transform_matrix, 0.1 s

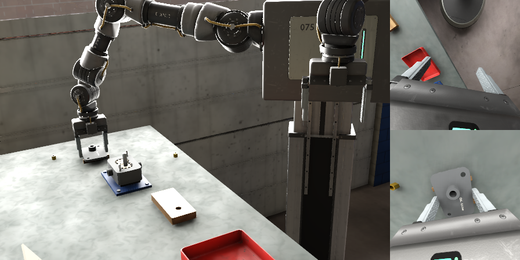R 38 -769 26, 0 0 -100, -58 81 0, 78. L 387 -2 300, 0 0 -100, 0 100 0, 110. Base. Camera 1336 -78 619, -91 -23 -35, -22 97 -4
right matrix: -0.812 -0.583 -0.001 0.038 -0.583 0.812 0.002 -0.769 0.000 0.002 -1.000 0.026; gripper: 0.078
left matrix: -1.000 -0.001 0.000 0.387 -0.001 1.000 0.001 -0.002 0.000 0.001 -1.000 0.300; gripper: 0.110
base: 0.000 0.000 0.000

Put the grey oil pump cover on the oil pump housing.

right matrix: -0.770 -0.638 -0.001 0.041 -0.638 0.770 0.002 -0.766 0.000 0.002 -1.000 0.043; gripper: 0.065
left matrix: -1.000 -0.001 0.000 0.387 -0.001 1.000 0.000 -0.002 0.000 0.000 -1.000 0.300
